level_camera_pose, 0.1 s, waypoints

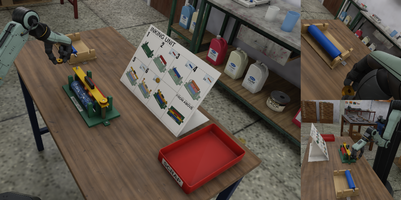R -325 674 991, 0 100 0, 65 0 76, 19, tips 20 35 148, 31 73 150, 8 73 150, -14 51 67. Camera 776, 8 66 75, 99 -12 0
R419668498500600500565500576019t500500500i500500500m500500500r500500500

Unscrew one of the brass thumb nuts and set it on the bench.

R418683498500600501563500577005t503527491i497485494m499485493
